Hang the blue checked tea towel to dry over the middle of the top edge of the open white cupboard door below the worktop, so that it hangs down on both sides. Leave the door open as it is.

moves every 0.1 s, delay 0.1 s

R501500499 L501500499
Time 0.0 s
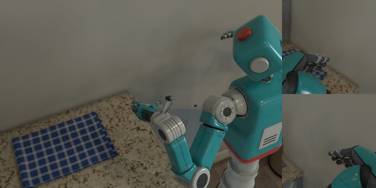C545 R586698517427540445432459560063t510492581i514569582m503570583r492570580l481569568e656721495 L503688431509537592599504489064t510508581i514431582m503430583r492430580l481431568e538724387

Lm500501500
L501499499i499500500m500513499r500507501l500501501
R501499499 Li497500500m500529490r500528496l501516505
Li496500500m501537475r501542478l504536497
Lm501528471r502535465l505541479
Lm501513478r501516471l503527470
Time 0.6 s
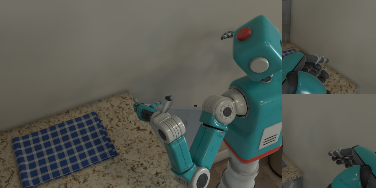C545 R586698517427540445432459560063t510492581i514569582m503570583r492570580l481569568e656721495 L503688431509538592599504489050t510508581i511431582m503464567r492466569l484457571e538724387

Lr500503485l501508475
Lm500501496r500500496l500500489
Lm500500497
L496504500498498500500r500500498l500500499
L489509502494495499500l500500499
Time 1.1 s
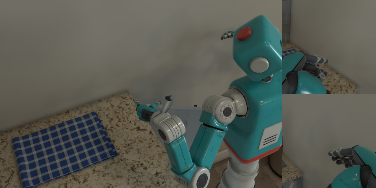C545 R586698517427540445432459560063t510492581i514569582m503570583r492570580l481569568e656721495 L503688431509538592599504489047t510508581i510431582m504471550r493474546l486475541e538724387

L481514504490492498500
L476518506488491498500r500500499l500500499
L474520506487490498500
L474521506486489498500r500500499
L474521506486489497500
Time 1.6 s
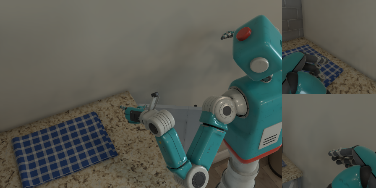C545 R586698517427540445432459560063t510492581i514569582m503570583r492570580l481569568e656721495 L491697434497555583600499504047t510508581i510431582m504471549r493474544l485474540e536721386

L474521506486489497500
L474520506486489498500
L474520507486489498500
L473521507486489498500
L473522507487489498500
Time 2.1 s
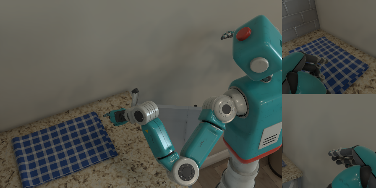C545 R586698517427540445432459560063t510492581i514569582m503570583r492570580l481569568e656721495 L476709437486575565597498524047t510508581i510431582m504471549r493474544l485474540e529715386

L473526507487489498500
L473530507488490498500
L475534506490492498500
L479535504493494499500e487489510
L485532503496497500500
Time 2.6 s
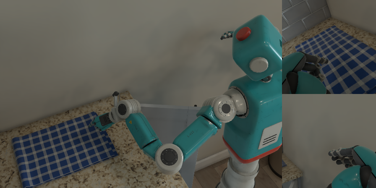C545 R586698517427540445432459560063t510492581i514569582m503570583r492570580l481569568e656721495 L462725441480587545592501540047t510508581i510431582m504471549r493474544l485474540e520708391

L490526502498499500500
L495516501
hold
L501500499
hold
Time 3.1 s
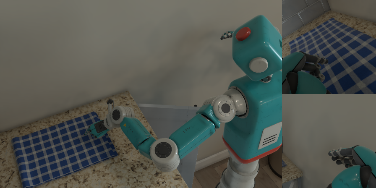C545 R586698517427540445432459560063t510492581i514569582m503570583r492570580l481569568e656721495 L457735441479588542591502542047t510508581i510431582m504471549r493474544l485474540e517706394

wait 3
L502498500
hold
hold
L501500499
L494506499
L487512498500501500500
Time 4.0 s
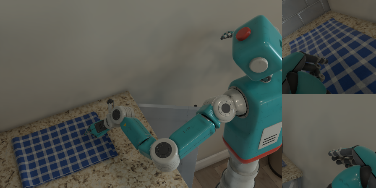C545 R586698517427540445432459560063t510492581i514569582m503570583r492570580l481569568e656721495 L458735442479588542591502542047t510508581i510431582m504471549r493474544l485474540e517706394

L486516498
L488518498500501500500
L493516498
L498512498
L501507499
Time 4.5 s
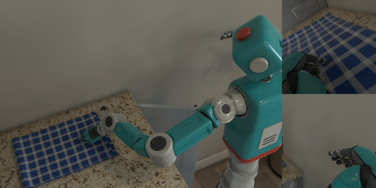C545 R586698517427540445432459560063t510492581i514569582m503570583r492570580l481569568e656721495 L451743441480588542591501540047t510508581i510431582m504471549r493474544l485474540e514705397

L502504499
hold
Lt495499500
hold
L500503499t496491501i499505501
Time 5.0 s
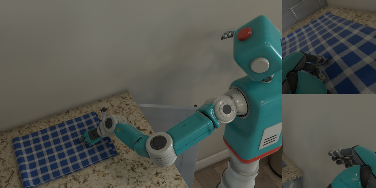C545 R586698517427540445432459560063t510492581i514569582m503570583r492570580l481569568e656721495 L451744441480588543592501540048t513509581i511430582m504471549r493474544l485474540e514705398

L499501499
L499500499
Lt497490501i499508501
hold
Li500507501
Lt497493501i500506500
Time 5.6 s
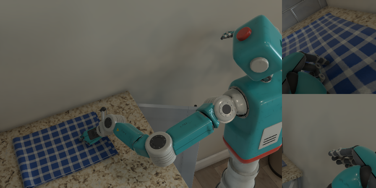C545 R586698518427540445432459560063t510492581i514569582m503570583r492570580l481569568e656721495 L451744441480588543591501540039t513503581i510436583m504471549r493474544l485474540e514704398

Lt497493501i500506500
Li500506500
Li500506500
Li499507500
hold
Lt496499500i499506500
Li500506500
Li500506500
hold
L502501499
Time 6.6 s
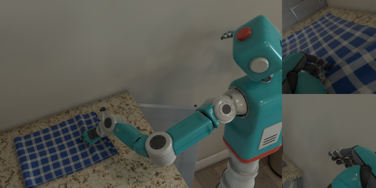C545 R586698517427540445432459560063t510492581i514569582m503570583r492570580l481569568e656721495 L450744441480588542591501540035t513502582i510444582m504471549r493474544l485474540e514704398

hold
Lt497491501i500507500
Lt498476499i502520497m500500498r500500498l501500498
Lt500463494i504532490
Lt500461488i504532485
Lt500468485i505525485m501500498r500500498l501500498
Lt500476486i504519488
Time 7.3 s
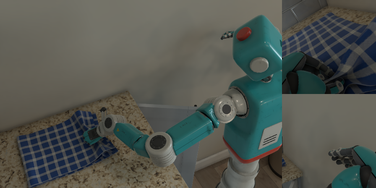C545 R586698517427540445432459560063t510492581i514569582m503570583r492570580l481569568e656721495 L451744441480588542591501540000t515477580i512467578m504471547r493474542l486474538e514705398

Li504519489m500500498r500500498
Lt500476486i504520488m500500498r500500498l500500498
Lt500475485i505521486m500500498
Lt500473484i505521485m500500498r500500498
Li505522485m500500498l500499499
L502499499t500475486i505520487m500500498r500499499
L502491499t499478489i503517490r500499499
L502481499t499480491i503515492m500499499l500499499
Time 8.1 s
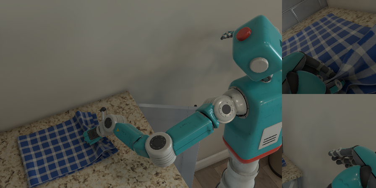C545 R586698517427540445432459560063t510492581i514569582m503570583r492570580l481569568e656721495 L451744441480588542591501540000t514479581i512468580m504471543r493474538l486474535e514705398

L502471500t498482493i502513494r500499499
L503464500t498484494i502512495
L504456501i502511495e498491500
L506450501500501501500t498484494i502511495r500499499
L508447502499503502500t498485495
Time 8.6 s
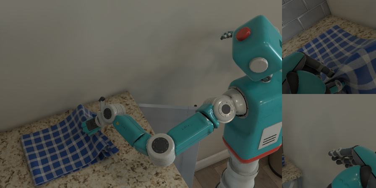C545 R586698517427540445432459560063t510492581i514569582m503570583r492570580l481569568e656721495 L451728441480588542591501541000t514479582i512468581m504470542r493473537l486473534e514703397

L510446503498506504500i502511495
L513448505497510506500
L515452505496514507500i502511495
L515457505496515508500
L515462505496516509500
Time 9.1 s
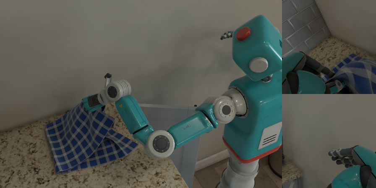C545 R586698517427540445432459560063t510492581i514569582m503570583r492570580l481569568e656721495 L456702443479589541596510527000t514479582i511468582m504470542r493472537l486473534e512700399

L515465506495516509500
L515466506495516509500i502511495
L515466505495516509500t498486495
L514467504496515509500
L512472504497513507500
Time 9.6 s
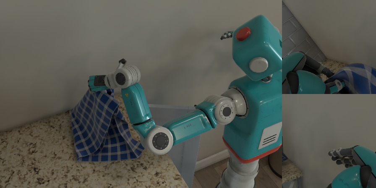C545 R586698517427540445432459560063t510492581i514569582m503570583r492570580l481569568e656721495 L463683446477589540596527497000t514479582i511468582m504470542r493472537l486473534e511695401

L510479503497510505500
L506488501498506503500
L503495500
hold
hold
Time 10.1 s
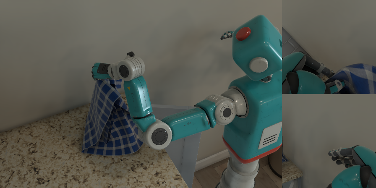C545 R586698517427540445432459560063t510492581i514569582m503570583r492570580l481569568e656721495 L467674448475589539592534481000t514479582i511468582m504470542r493472537l486473534e510692403

hold
hold
hold
hold
hold
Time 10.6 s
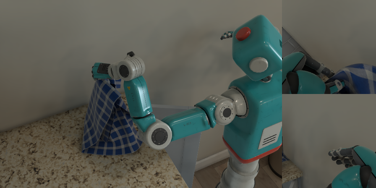C545 R586698517427540445432459560063t510492581i514569582m503570583r492570580l481569568e656721495 L467674448475588540592534481000t514479582i511468582m504470542r493472537l486473534e510692403

hold
hold
hold
hold
hold
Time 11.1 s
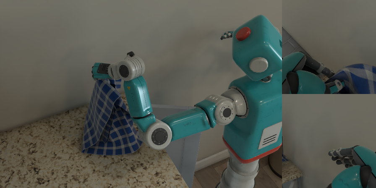C545 R586698517427540445432459560063t510492581i514569582m503570583r492570580l481569568e656721495 L467674448475588540592534481000t514479582i511468582m504470542r493472537l486473534e510692403

hold
hold
hold
hold
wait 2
L509495505501504501500
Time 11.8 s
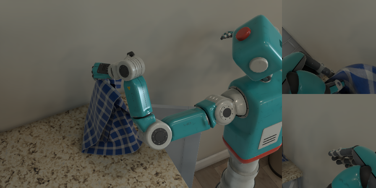C545 R586698517427540445432459560063t510492581i514569582m503570583r492570580l481569568e656721495 L467674448475588540592534481000t514479582i511468582m504470542r493472537l486473534e510692403

L516490511501509502500
L523485517501513503500
L528483521500517504500
L531482523501518505500
L531483524501519504500
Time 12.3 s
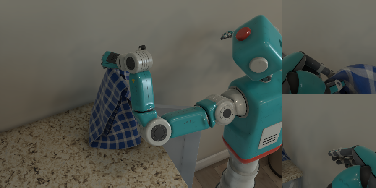C545 R586698517427540445432459560063t510492581i514569582m503570583r492570580l481569568e656721495 L476668456480587545584539463000t514479582i511468582m504470542r493472537l486473534e509689404

L531486524501519504500
L531488524501519504500
L530490523501519504500
L530493523501519504500
L531496524501518504500
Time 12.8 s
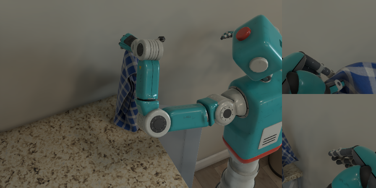C545 R586698517427540445432459560063t510492581i514569582m503570583r492570580l481569568e656721495 L490662468489585551567544440000t514479582i511468582m504470542r493472537l486473534e508683407

L531497524501518504500
L530498524501519504500e498494511
L530499524501519504500
L530500524501519504500
L530499523501519504500
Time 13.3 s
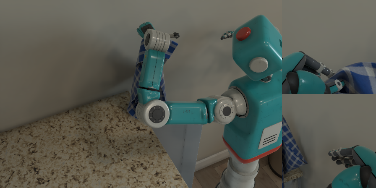C545 R586698517427540445432459560063t510492581i514569582m503570583r492570580l481569568e656721495 L508661483502584554536550421000t514478582i511468582m504470542r493472537l486473534e508679412

L530499523501519504500
L530499524501518504500
L530499524501518504500
L530499524501519504500
L530499524502519504500
